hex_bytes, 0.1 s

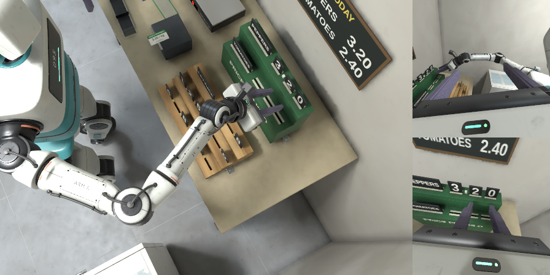R 216 1074 412, 70 61 37, 47 -1 -88, 47. L -199 796 558, 42 19 -89, -81 -35 -47, 128. Base. Camera 1312, 1 96 27, 100 -2 0

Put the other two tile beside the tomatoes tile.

71A74379D801818806A22800800800800800800000800800800
